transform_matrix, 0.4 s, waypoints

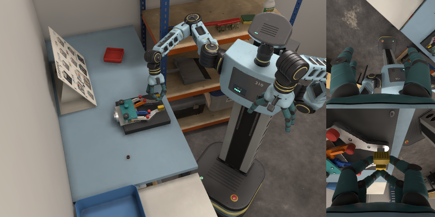R 239 -414 91, 24 33 -91, -81 58 -1, 25, tips 19 -19 130, 19 22 131, -19 4 130, -19 -5 130. L 412 166 532, 0 0 -100, 0 -100 0, 112, tips 19 66 131, 19 -66 131, -19 -66 131, -19 66 131. Base. Camera 1196 265 1375, -54 -36 -76, -58 81 2
right matrix: -0.531 -0.813 0.240 0.239 -0.744 0.583 0.326 -0.414 -0.405 -0.006 -0.914 0.091; gripper: 0.025; thumb: 0.019 -0.019 0.130; index: 0.019 0.022 0.131; middle: -0.019 0.004 0.130; ring: -0.019 -0.005 0.130
left matrix: 1.000 0.001 -0.002 0.412 0.001 -1.000 0.000 0.166 -0.002 0.000 -1.000 0.532; gripper: 0.112; thumb: 0.019 0.066 0.131; index: 0.019 -0.066 0.131; middle: -0.019 -0.066 0.131; ring: -0.019 0.066 0.131
base: 0.000 0.000 0.000

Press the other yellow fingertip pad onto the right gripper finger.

right matrix: -0.531 -0.813 0.241 0.239 -0.744 0.583 0.326 -0.414 -0.405 -0.006 -0.914 0.078; gripper: 0.011; thumb: 0.019 0.003 0.120; index: 0.019 -0.014 0.113; middle: -0.019 -0.024 0.109; ring: -0.019 0.023 0.109
left matrix: 1.000 0.001 -0.002 0.412 0.001 -1.000 0.001 0.166 -0.002 -0.001 -1.000 0.532
